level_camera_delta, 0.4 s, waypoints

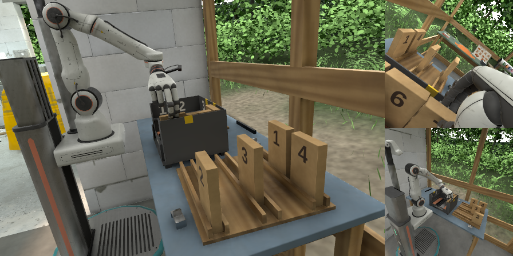R -112 255 953, 5 97 -22, 28 -22 -93, 24, tips 22 44 176, 33 89 178, 9 89 178, -14 60 79, -31 59 72. Base. Camera 475, -4 32 95, 99 11 0

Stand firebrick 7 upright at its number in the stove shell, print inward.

R500503501500500500485t503533488i498483494m499484493r500500500l501500500 B500500500
